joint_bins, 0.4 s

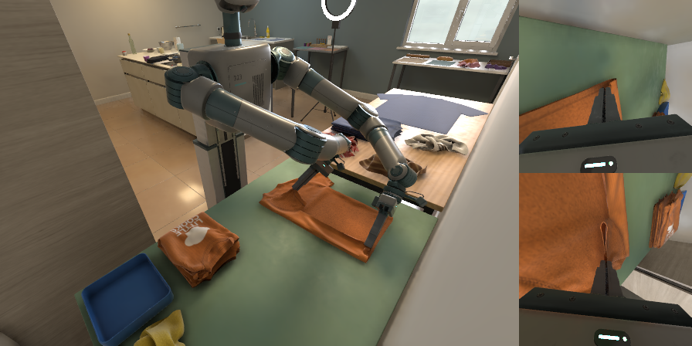R joints 73 -16 -115 79 106 -104 129, 329 59 46, -35 -63 -69, -33 -61 72, 3. L joints 59 24 -78 69 104 -49 28, 687 -4 28, 3 -72 -70, 3 -70 72, 3. Torso joints 740. Base. Camera 806 -623 699, -59 57 -57, 71 70 -4

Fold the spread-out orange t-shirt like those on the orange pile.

128 128 128 128 128 128 130 2 128 128 127 128 129 129 128 0 128 128 128 128
